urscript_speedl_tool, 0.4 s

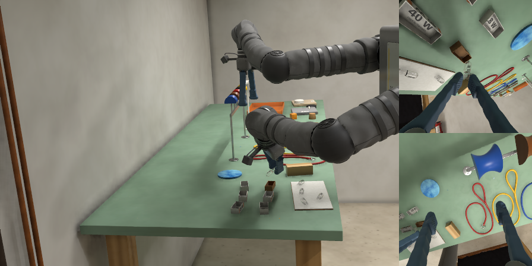R 163 310 1816, 0 100 0, 39 0 92, 124. L 214 487 1507, 22 75 62, -48 -46 74, 12. Camera 562, -2 23 97, 100 8 0

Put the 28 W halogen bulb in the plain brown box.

speedl(in_tool([0.000, 0.000, 0.000, 0.00, 0.00, 0.00]), a=5) # right
rq_move(0) # right
speedl(in_tool([0.020, 0.020, 0.010, -0.03, -0.06, -0.71]), a=5) # left
rq_move(237) # left
